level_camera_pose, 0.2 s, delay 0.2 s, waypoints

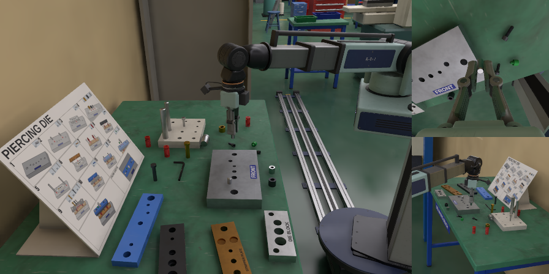R 67 455 920, 0 100 0, 45 0 89, 11. Base. Camera 556, -2 46 89, 100 4 0
R517614480500600500545500589011 B500500500

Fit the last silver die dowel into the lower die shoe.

R513617460500600500545499589007
